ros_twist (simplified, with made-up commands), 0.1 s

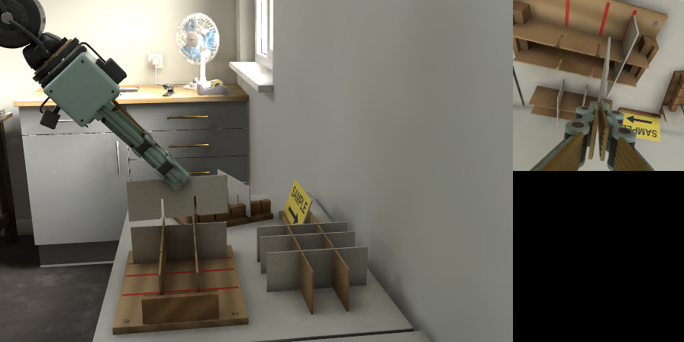R 739 142 186, 65 10 -75, -12 99 2, 2. Base. Camera 757 -773 433, 13 96 -26, 99 -13 -1

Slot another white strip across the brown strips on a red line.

twist: {linear: {x: -0.010, y: -0.042, z: -0.044}, angular: {x: 0.02, y: -0.02, z: -0.32}}
gripper: {position: 0.000}
cmd_vel: {linear: {x: 0.000, y: 0.000}, angular: {z: 0.00}}
